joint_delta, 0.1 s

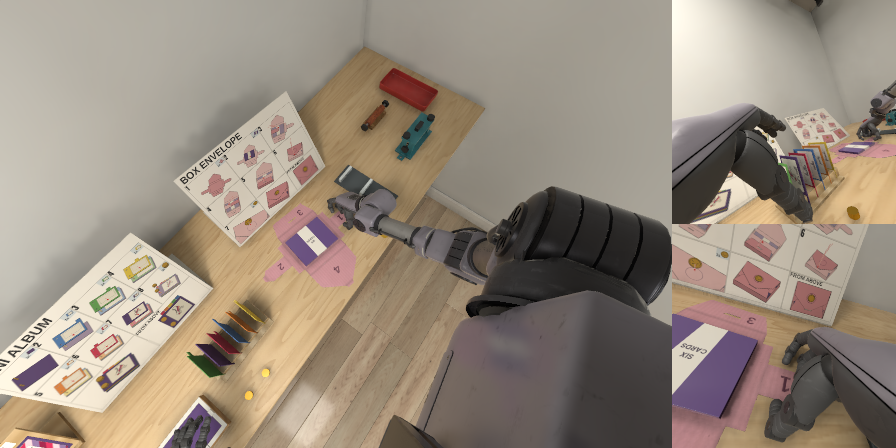R joints -7 18 65 31 -21 17, 381 -420 800, 10 29 -95, 89 -45 -4, 33, tips 16 13 111, 24 78 112, 5 44 74, -11 40 66, -27 37 60. L joints -18 33 85 132 -61 -94, 329 237 977, 24 -74 -62, -58 41 -71, 96, tips 15 12 123, 26 -105 124, 5 -106 125, -16 -106 122, -40 -102 103. Torso joints 760. Base. Camera 188 -50 1768, 18 -33 -93, -87 -49 0

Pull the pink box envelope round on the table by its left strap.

R505498487507504489499t500502498i500500498m500500500r500500500l500500499 L500501500500500500500 B500500500
